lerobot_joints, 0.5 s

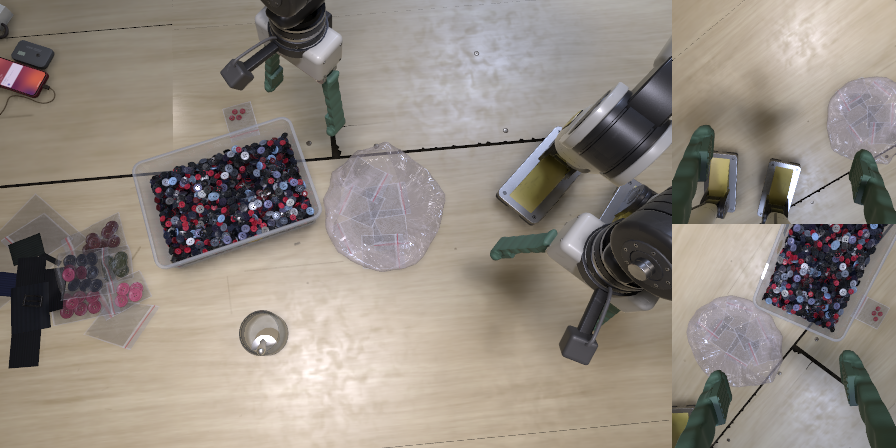R joints 31 55 -32 94 -48 -37 85, 345 -471 384, 5 1 -100, 3 -100 -1, 101. L joints 49 -5 -52 76 -54 -84 107, 351 -59 411, 0 0 -100, 0 -100 0, 124. Torso joints 244. Camera 583 -208 1021, -19 -17 -97, -64 77 -1
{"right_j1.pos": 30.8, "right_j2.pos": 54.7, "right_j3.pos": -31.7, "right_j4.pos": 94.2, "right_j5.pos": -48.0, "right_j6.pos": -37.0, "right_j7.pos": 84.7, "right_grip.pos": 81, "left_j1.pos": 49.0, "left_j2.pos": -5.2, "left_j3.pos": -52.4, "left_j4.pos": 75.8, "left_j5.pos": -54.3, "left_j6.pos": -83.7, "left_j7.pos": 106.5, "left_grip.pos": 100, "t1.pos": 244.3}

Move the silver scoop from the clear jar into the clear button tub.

{"right_j1.pos": 33.0, "right_j2.pos": 50.1, "right_j3.pos": -34.9, "right_j4.pos": 91.1, "right_j5.pos": -26.2, "right_j6.pos": -31.2, "right_j7.pos": 59.6, "right_grip.pos": 40, "left_j1.pos": 51.0, "left_j2.pos": -6.0, "left_j3.pos": -51.0, "left_j4.pos": 73.1, "left_j5.pos": -54.0, "left_j6.pos": -82.7, "left_j7.pos": 104.8, "left_grip.pos": 100, "t1.pos": 244.3}
